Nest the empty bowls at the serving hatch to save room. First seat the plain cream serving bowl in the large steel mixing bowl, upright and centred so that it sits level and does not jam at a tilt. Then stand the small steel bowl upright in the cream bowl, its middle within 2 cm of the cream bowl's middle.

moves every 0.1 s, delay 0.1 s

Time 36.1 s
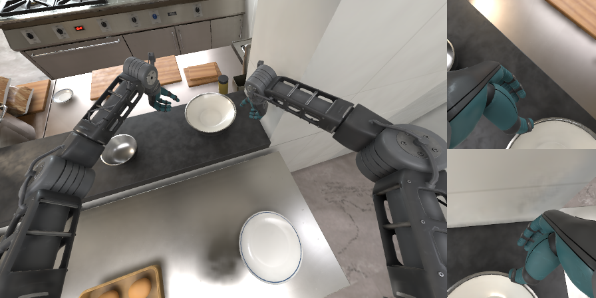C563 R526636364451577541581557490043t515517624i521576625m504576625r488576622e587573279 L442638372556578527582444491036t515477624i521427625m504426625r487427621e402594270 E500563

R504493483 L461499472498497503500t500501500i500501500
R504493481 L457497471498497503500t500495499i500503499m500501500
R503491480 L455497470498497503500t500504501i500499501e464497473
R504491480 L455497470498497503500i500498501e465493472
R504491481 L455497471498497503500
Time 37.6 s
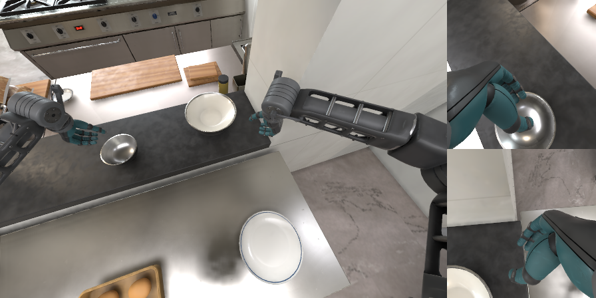C563 R532624335451577541581558489043t515517624i521576625m504576625r488576622e610565267 L373637328538588530590458511035t515478624i521428626m504428625r487427621e361583225 E500563

R502500488 L473522481498496503500
R501502494 L485522488499497503500
R501503497 L493519494500497502500
L498511498
R500501500 L500504500
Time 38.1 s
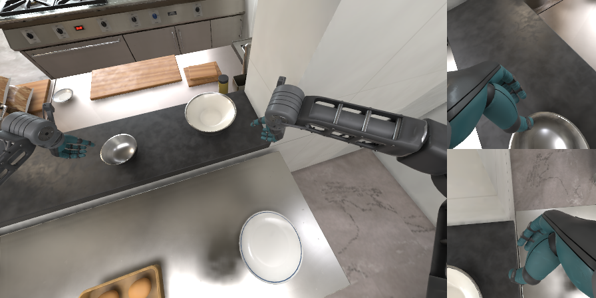C563 R533624330451577541581557490043t515517624i521576625m504576625r488576622e611566266 L363647321532590530591462517035t515478624i521428626m504428625r487427621e360582220 E500563

hold
L500500500
L500501500
L502506501
L505513503
L507518504
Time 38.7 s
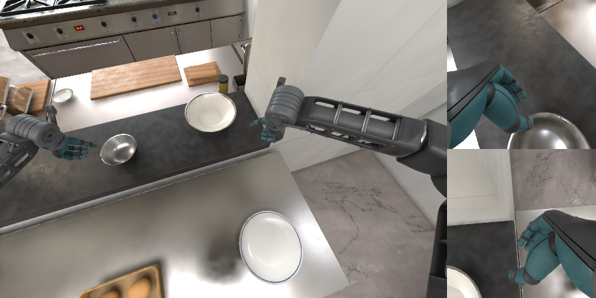C563 R533624330451577541581557489043t515517624i521576625m504576625r488576622e611566266 L363648322532590531591462517035t515478624i521428626m504428625r487427621e360583221 E500563

L508520504t500495500i500507500m500504501r500504500
L508519503e503505506
L507517502t500495500i500507499m500505500r500504500
L506514502t500495500i500507500m500506500r500504500
L505514500t500496500i500506500m500506500r500504500
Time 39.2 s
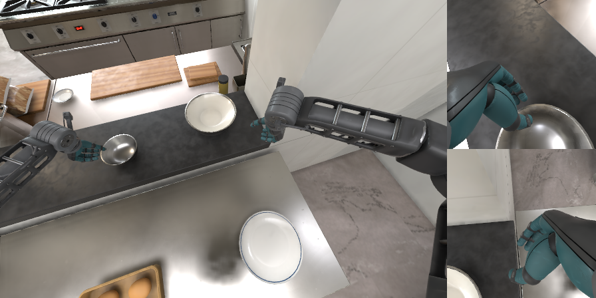C563 R533625330451577541581557489043t515517624i521576625m504576625r488576622e611566266 L367659323532590530591462517022t515472625i521436626m504434625r487432621e362587224 E500563

L503508500t500496500i500505500m500505500r500504500
Lt500496500i500507500m500506500r500504500
Lt500495500i500506500m500506500r500504500
Lt500495500i500507500m500506500r500504500
Lt500495500i500505500m500506500r500504500
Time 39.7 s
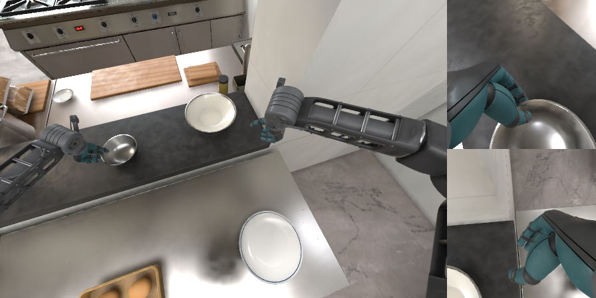C563 R533625330451577541581557489043t515517624i521576625m504576625r488576622e611566266 L368661323532590531591462517006t515465625i521446626m504443626r487439621e362588224 E500563

Lt500495500i500502499m500506500r500504500
Lt500495500r500504500
Lt500493498i499507498m500501499r500512500
Lt502482493i499512496m500503497
L501499500t503472486i498517492m500506495
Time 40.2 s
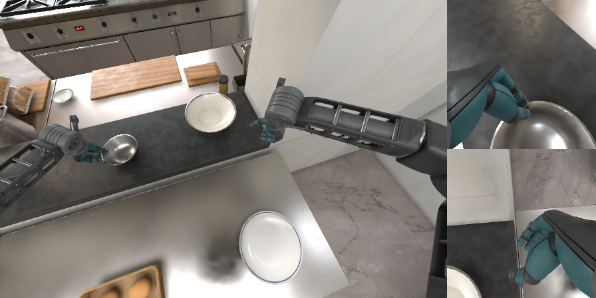C563 R533624330451577541581557489043t515517624i521576625m504576625r488576622e611566266 L368661323532590531591462517000t515463625i521449626m504448625r487448622e362588224 E500563

L500493500t503471485i498518491m500507496r501505498
L500485501t503469485i497519491r501505497
L499477500t503470486m501506498
L500474500r501504498
L500477500r501502499
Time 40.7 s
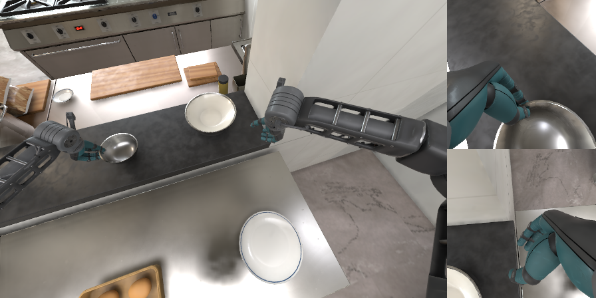C563 R533624330451577541581557489043t515517624i521576625m504576625r488576622e611566266 L368653323531590531591463517000t516462624i521450626m504450624r487452621e361585224 E500563

L500483500
L500491500
hold
hold
L509496504
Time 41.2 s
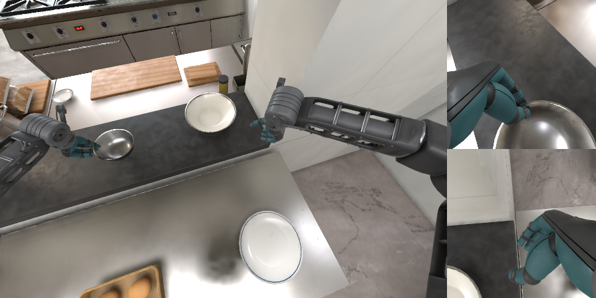C563 R533624330451577541581557489043t515517624i521576625m504576625r488576622e611566266 L368649323531590531591462517000t516462624i521450626m505450624r487452621e361584223 E500563

L518492508500500499500t503469485m500504498
L529488513
L536486516
L544483519501499498500
L548482521e515508530
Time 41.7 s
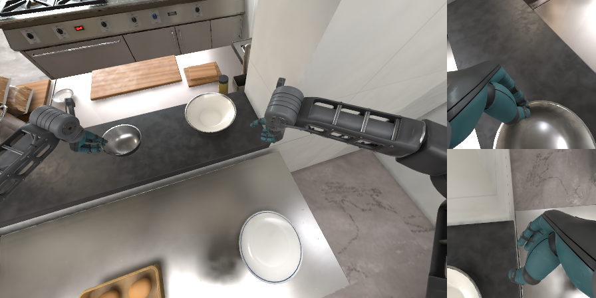C563 R533625330451577541581557489043t515517624i521576625m504576625r488576622e611566266 L381644329532590531591462517000t516462624i521450626m504450624r487452621e365589232 E500563

L550481522500499498500
L550480522500500498500
L550481522501500498500
L550482522501499498500
L551485522
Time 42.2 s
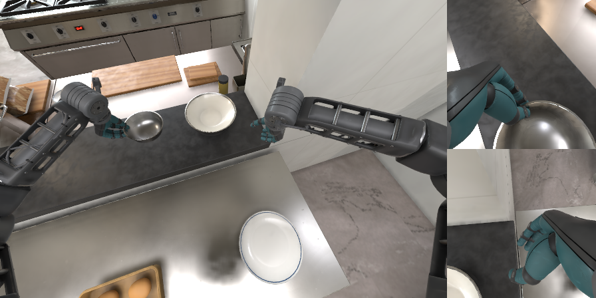C563 R533624330451577541581557489043t515517624i521576625m504576625r488576622e611566266 L410633341535588532589458518000t516462624i521450626m504450624r487452621e377593249 E500563

L552487523e533502535
L552490523501499499500e535499534
L553492524m500503499e538499532
L553496524e541498531
L553499524500500499500e544497529
